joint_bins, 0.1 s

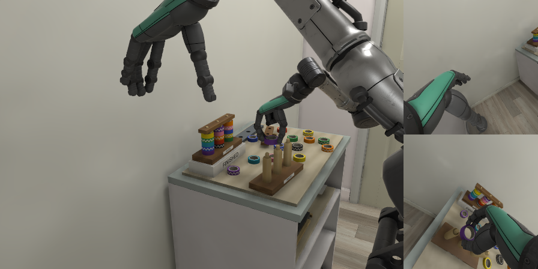R joints 47 23 -50 122 18 -108 59, 450 -40 168, -1 -1 -100, 100 -6 -1, 34, tips 15 18 125, 24 66 125, 6 67 126, -11 43 56, -22 42 51. L joints 11 87 36 108 89 -95 16, 406 437 421, 0 0 -100, -100 0 0, 96, tips 15 12 123, 21 -106 124, 4 -106 125, -13 -107 122, -28 -104 102. Torso joints 276. Base. Camera 105 811 532, 53 -77 -36, -83 -55 -5

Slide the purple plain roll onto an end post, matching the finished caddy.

128 126 126 126 126 129 129 51 128 128 128 128 128 128 128 128 128 128 128 128 128 128 128 128 128 128 128 128 128 128 255 128 128 128 128 128 128 128 128 128 128 128 128 128 128 128 128 128 128 128
